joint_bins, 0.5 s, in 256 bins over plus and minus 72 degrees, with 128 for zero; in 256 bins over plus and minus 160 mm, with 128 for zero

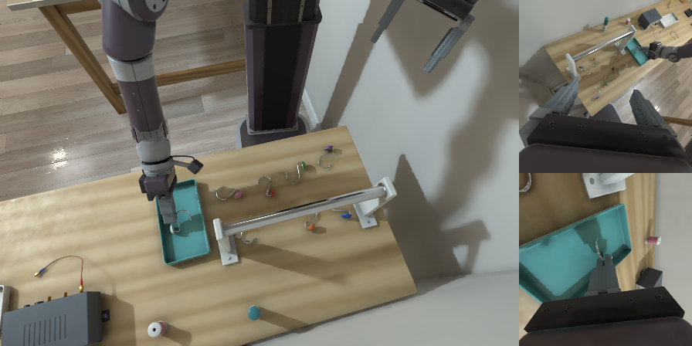R joints 34 62 76 27 134 32 -75, 480 -368 861, 69 0 -73, 73 0 69, 2. L joints 14 0 34 144 118 41 14, 321 120 1179, 46 -48 -74, -60 -79 14, 94. Torso joints 921. Camera 681 -178 1557, -39 6 -92, 12 99 1

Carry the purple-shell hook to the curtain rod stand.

128 128 128 128 128 128 128 59 128 128 128 128 128 128 128 255 128
